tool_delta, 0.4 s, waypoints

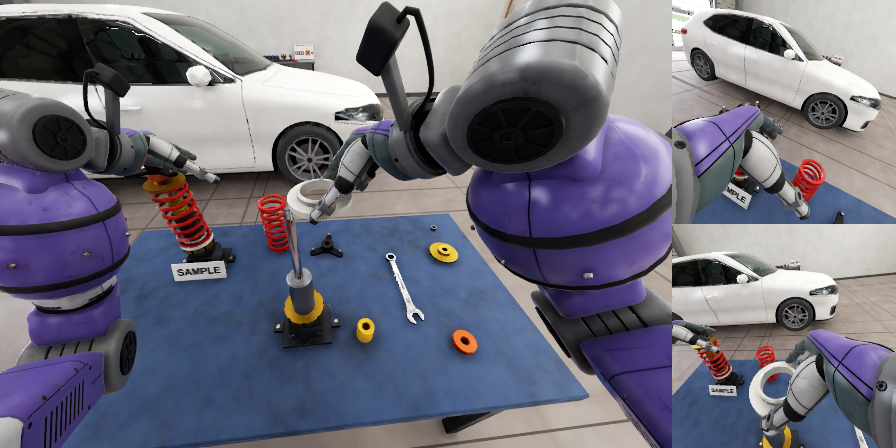R -16 167 263, -63 77 5, 9 0 100, 57, tips 17 -2 124, 15 95 125, 6 45 62, -10 43 55. L -261 195 395, 50 70 50, 71 0 -71, 96, tips 15 12 123, 21 -106 124, 4 -106 125, -13 -107 122. Base. Camera 1265, 0 65 76, 100 0 0

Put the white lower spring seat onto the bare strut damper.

R528502543501499501485t501514501i501486501m500500500r500500500 L500500500t500500500r500500500 B500500500
